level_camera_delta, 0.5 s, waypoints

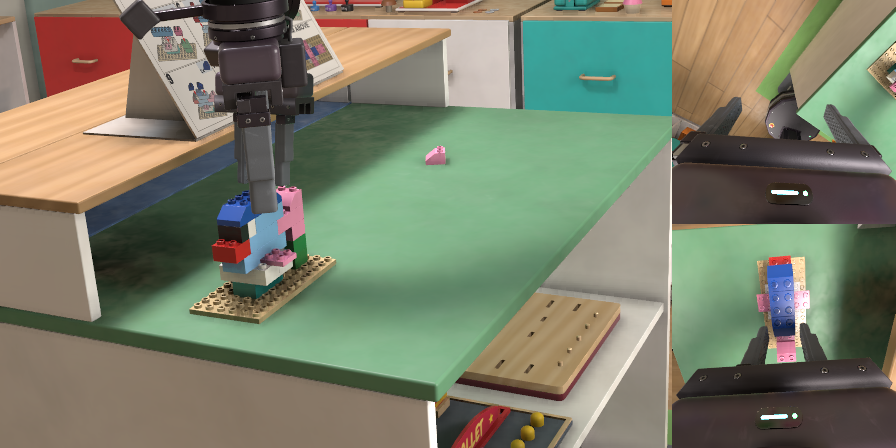R -117 380 1284, -9 98 -18, -90 0 45, 40. L -84 273 915, 0 100 0, -8 0 100, 110. Base. Camera 519, -3 33 94, 100 8 0

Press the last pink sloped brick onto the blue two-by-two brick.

R538490574501522495511 L500500500 B500500500
